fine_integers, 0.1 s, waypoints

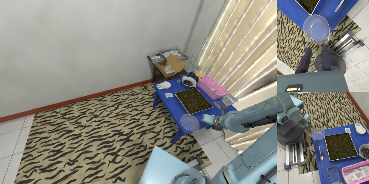R 469 -27 172, 28 24 -93, 18 -97 -19, 31. Base. Camera 7 223 812, 56 32 -77, 50 -87 0
46883,-2726,17204,-28792,-2170,-4507,3062,0,0,0

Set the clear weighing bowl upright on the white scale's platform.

47029,-3557,16265,-28294,-1646,-5470,3061,-6,18,-3
